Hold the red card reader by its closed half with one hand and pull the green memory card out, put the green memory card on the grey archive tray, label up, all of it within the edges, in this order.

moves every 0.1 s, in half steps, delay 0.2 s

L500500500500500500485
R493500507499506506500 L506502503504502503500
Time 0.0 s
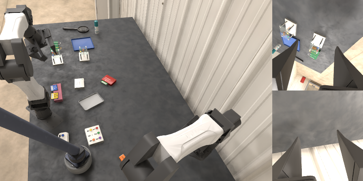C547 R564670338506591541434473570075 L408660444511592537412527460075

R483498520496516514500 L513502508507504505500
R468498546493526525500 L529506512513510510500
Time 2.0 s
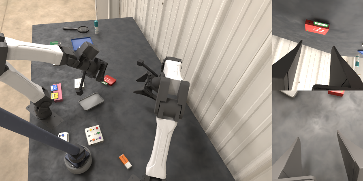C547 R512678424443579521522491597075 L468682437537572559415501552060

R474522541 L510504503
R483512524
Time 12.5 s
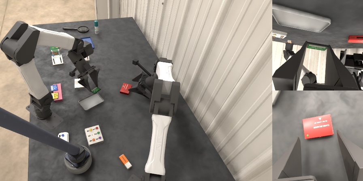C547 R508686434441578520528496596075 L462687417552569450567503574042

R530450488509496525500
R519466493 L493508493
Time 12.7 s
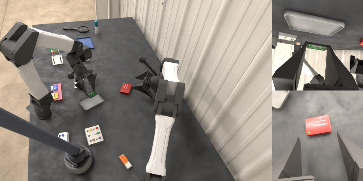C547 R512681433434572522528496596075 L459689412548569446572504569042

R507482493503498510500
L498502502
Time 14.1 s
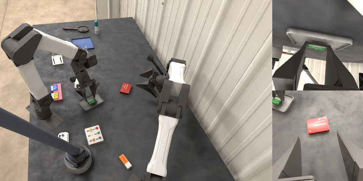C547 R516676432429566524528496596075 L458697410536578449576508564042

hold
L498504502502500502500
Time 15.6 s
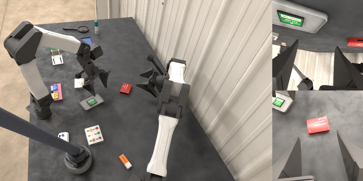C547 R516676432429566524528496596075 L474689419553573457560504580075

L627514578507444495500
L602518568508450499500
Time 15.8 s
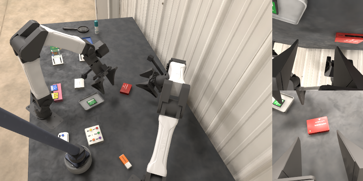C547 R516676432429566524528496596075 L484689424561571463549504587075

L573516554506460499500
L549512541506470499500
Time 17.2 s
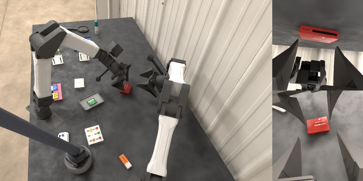C547 R516676432429566524528496596075 L503694437569571484521502598075

L496528497501496522500
L502522500503496523500
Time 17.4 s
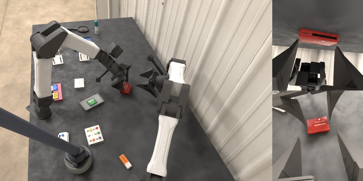C547 R516676432429566524528496596075 L503696436568571484520502598075

L504516501502496518490
L498514498
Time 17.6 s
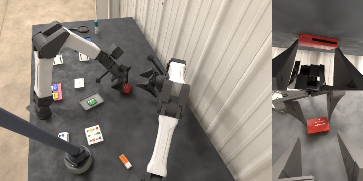C547 R516676432429566524528496596075 L503698436566573484521503598075

L496510499
L492510501501498508492
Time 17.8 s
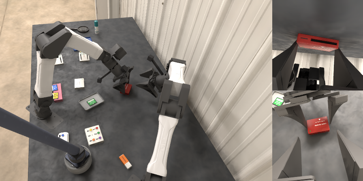C547 R516676432429566524528496596075 L505699436563576485521502598073

hold
hold
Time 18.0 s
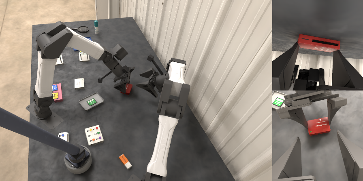C547 R516676432429566524528496596075 L505699436563576485520503598069

L490508501499496506500
L488502511501488504500
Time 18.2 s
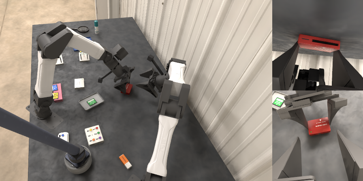C547 R516676432429566524528496596075 L505699436563577485520502598069

L485496520504478503500
L478492531504460503500
L473488539506442501500
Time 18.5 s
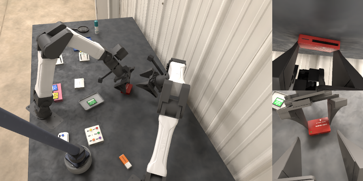C547 R516676432429566524528496596075 L505699436563576486520502598069

L464486544506424501500
L460486545506410499500
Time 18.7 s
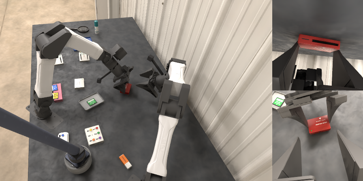C547 R516676432429566524528496596075 L503699437563577490513502599069

L457486547506404497500
L455488548508400497500
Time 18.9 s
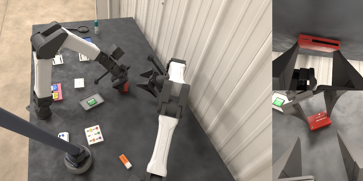C547 R516676432429566524528496596075 L500698439562578500497502600069

L453490548508400497500
L449492546508400497500
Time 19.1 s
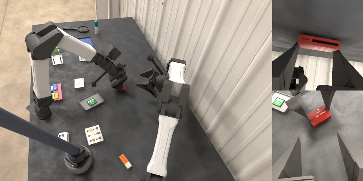C547 R516676432429566524528496596075 L496698441560579514477501597069

L444494543508400497500
L441498536508402499500
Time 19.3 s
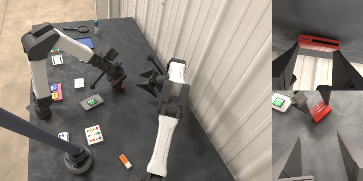C547 R516676432429566524528496596075 L493698443555579527457499590069

L445500533508412499500
L452502530508424499500
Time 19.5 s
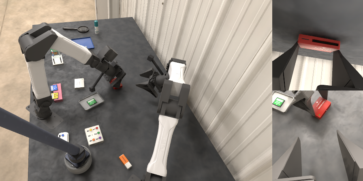C547 R516676432429566524528496596075 L489698445548579539439498579069

L456502528506444499500
L462504527506464499500
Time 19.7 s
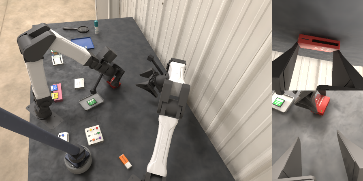C547 R516676432429566524528496596075 L486698447540578549425497566069

L469508520504482501500
L478514511502494502500
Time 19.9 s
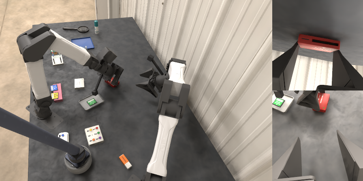C547 R516676432429566524528496596075 L483698449534577555417497555069

L485514504499498504500
hold
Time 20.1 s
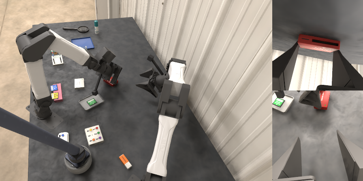C547 R516676432429566524528496596075 L481698451532575557414497551069

hold
hold
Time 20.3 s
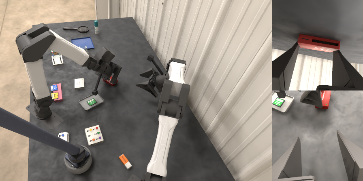C547 R516676432429566524528496596075 L481698452532575558414497551069

L495506495497500504510
L501500496500500500500
L501488496
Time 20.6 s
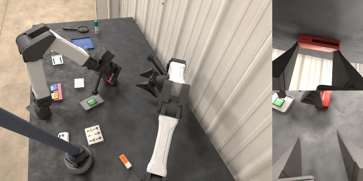C547 R516676432429566524528496596075 L481698452532575558414497551069

L498474500502500498500
L494454497504498499500
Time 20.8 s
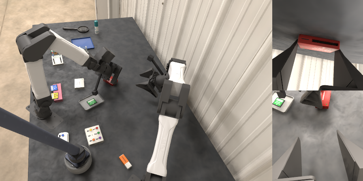C547 R516676432429566524528496596075 L481698451532575558414497551075

L493440495506498497500
L485434490508498497500
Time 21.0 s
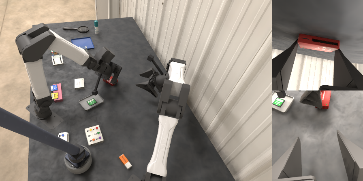C547 R516676432429566524528496596075 L481697451533574558414497551075

L478436485510498499500
R498496500502498502500 L472446484510498501500
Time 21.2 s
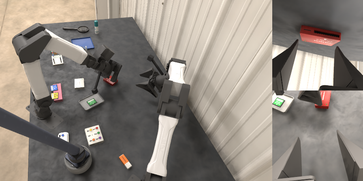C547 R516676432429566524528496596075 L482693451534573560414498551075

L472460482510498503500
L472478486
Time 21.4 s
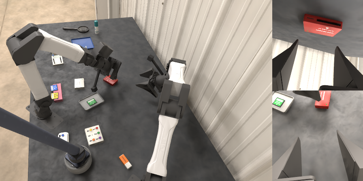C547 R516676432429566524528496596075 L481687451536570562414499551075

L477490489503498505500
hold
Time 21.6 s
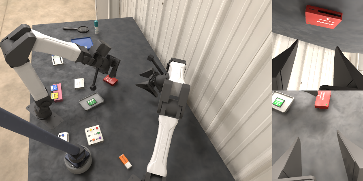C547 R516676433429566524528496596075 L480683449537568564414499551075

hold
hold
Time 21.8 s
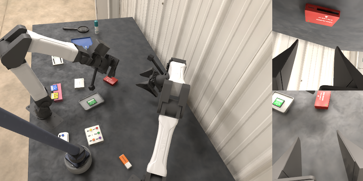C547 R516676433429566524528495596075 L479681448537567565414498551075

L492502499
hold
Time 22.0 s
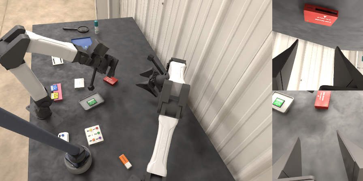C547 R516676433429566524528495596075 L478681448536567565414497551075

hold
hold
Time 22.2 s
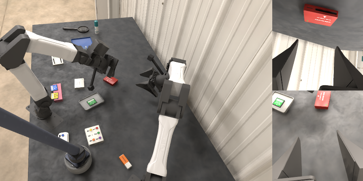C547 R516676433429566524528495596075 L478681448536567565414497551075

hold
hold
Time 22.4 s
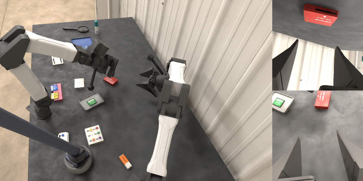C547 R516676433429566524528495596075 L478681448536567565414497551075

hold
hold
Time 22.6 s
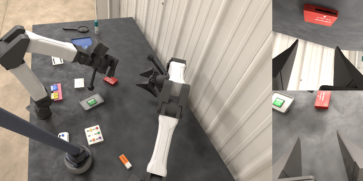C547 R516676433429566524528495596075 L478681448536567565414497551075

hold
hold
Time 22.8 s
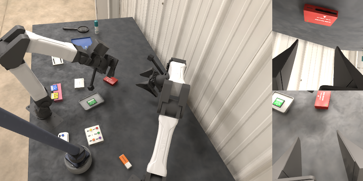C547 R516676433429566524528495596075 L478681448536567565414497551075

done
